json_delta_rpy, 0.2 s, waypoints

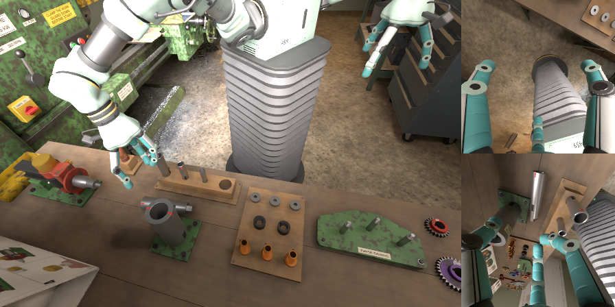R 204 -663 212, 24 15 -96, -40 92 5, 47, tips 0 -72 147, 10 6 147, -10 6 147. L 449 -60 359, 0 0 -100, 0 -100 0, 142, tips 0 82 147, 71 -41 147, -71 -41 147. Base. Camera 647 -687 641, -56 36 -75, 61 78 -8

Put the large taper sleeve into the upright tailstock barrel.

{"right": {"position": {"x": -4.0, "y": -0.5, "z": -20.3}, "rotation": {"roll": 0.8, "pitch": -1.6, "yaw": 12.0}, "thumb": {"thumb_x": 0.0, "thumb_y": -0.2, "thumb_z": -0.3}, "index": {"index_x": -0.1, "index_y": -0.2, "index_z": -0.1}, "middle": {"middle_x": 0.0, "middle_y": -0.1, "middle_z": -0.1}}, "left": {"position": {"x": 0.2, "y": 0.2, "z": 0.0}}}
